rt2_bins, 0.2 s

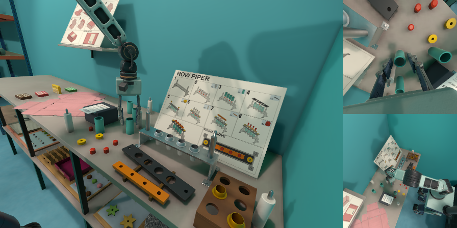R 513 14 867, 1 0 -100, -76 65 -1, 52. Base. Camera 89 -453 1165, 79 48 -39, 54 -83 8

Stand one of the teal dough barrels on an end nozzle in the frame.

0 128 128 128 128 128 128 197 128 128 128
